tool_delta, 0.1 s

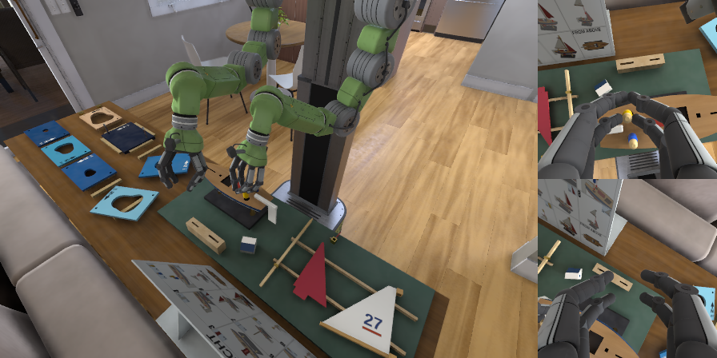R -236 480 481, -16 90 -40, -99 -12 12, 37, tips 18 -26 147, 18 27 147, -18 26 146, -18 -26 146. L -84 541 520, -31 90 -29, -67 1 75, 0, tips 18 6 146, 18 -6 147, -18 -13 147, -18 14 146. Base. Camera 1452, 0 70 72, 100 1 0

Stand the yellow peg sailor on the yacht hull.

R500500500500500500501i500500500m500500501r500500500 L495503506499500500500t500498499i500504498m500505498r500495499 B500500500
